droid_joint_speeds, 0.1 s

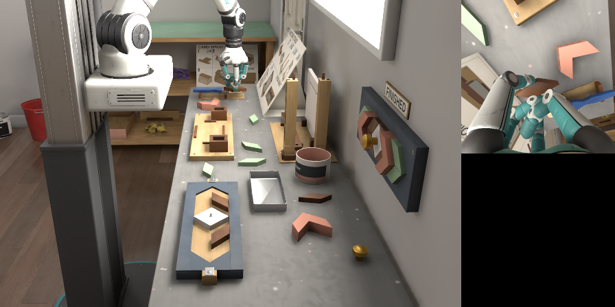R joints -56 37 102 0 40 -43, 365 446 85, 1 0 -100, -16 99 0, 28, tips 0 -22 147, -21 7 87, 12 19 147, -12 19 147, 14 5 113. Torso joints 717. Base. Camera 325 -1373 622, 1 91 -41, 100 -2 0

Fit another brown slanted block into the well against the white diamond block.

[0.36, -0.37, 0.69, 0.02, -0.27, 0.83, 0.85, 0.000, 0.000, 0.000, 0.000, 0.000, 0.000, 0.000, 0.000, 0.000, 0.000, 0.000, 0.000, 0.000, 0.000, 0.000, 0.000, 0.000, 0.000, 0.00]
